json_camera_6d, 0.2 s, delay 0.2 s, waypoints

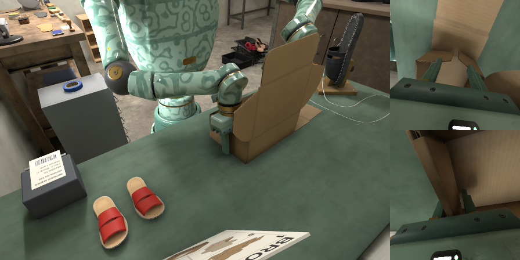R 110 51 691, 10 85 52, 80 -38 47, 32. L 294 -111 762, 3 76 65, 63 49 -60, 61. Base. Camera 502, -5 -78 -63
{"right": {"position": [0.110, 0.051, 0.691], "rotation": [-0.597, -0.370, 0.712, 0.797, -0.380, 0.470], "gripper": 0.032}, "left": {"position": [0.294, -0.111, 0.762], "rotation": [0.778, -0.422, 0.465, 0.628, 0.492, -0.603], "gripper": 0.061}, "base": [0.000, 0.000, 0.000]}

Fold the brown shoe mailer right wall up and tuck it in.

{"right": {"position": [0.110, 0.060, 0.696], "rotation": [-0.597, -0.367, 0.713, 0.795, -0.385, 0.468], "gripper": 0.008}, "left": {"position": [0.283, -0.108, 0.756], "rotation": [0.781, -0.425, 0.458, 0.624, 0.489, -0.610], "gripper": 0.062}, "base": [0.000, 0.000, 0.000]}
